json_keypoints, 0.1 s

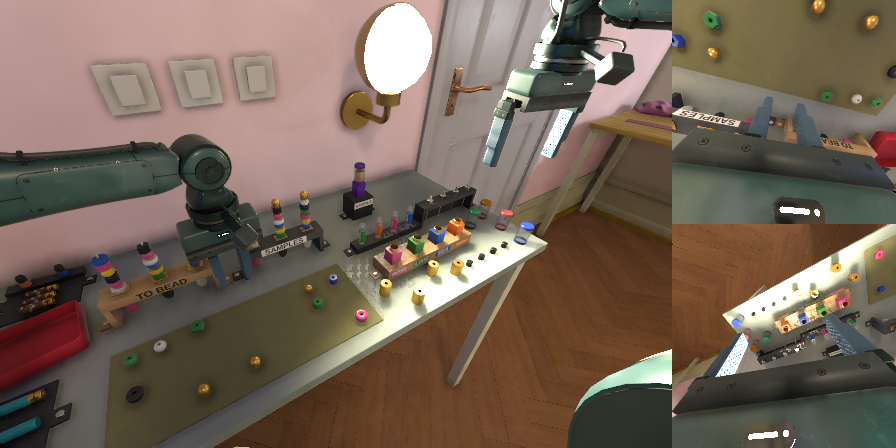R 439 -445 1031, 0 0 -100, 0 100 0, 110. L 489 41 850, 1 0 -100, -25 97 0, 32. Base. Camera 113 -26 1208, 77 -24 -59, -30 -96 0
{"right": {"points": [439.3, -444.7, 1151.3, 439.2, -509.7, 1031.3, 439.2, -379.7, 1031.3]}, "left": {"points": [488.8, 41.1, 969.8, 483.0, 65.9, 849.7, 496.0, 15.8, 849.9]}, "base": [0.0, 0.0, 0.000]}

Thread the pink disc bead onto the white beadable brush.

{"right": {"points": [439.0, -444.5, 1151.5, 439.0, -509.5, 1031.5, 439.0, -379.5, 1031.5]}, "left": {"points": [467.1, -9.4, 959.8, 461.0, 15.1, 839.7, 474.0, -34.9, 839.9]}, "base": [0.0, 0.1, 0.000]}
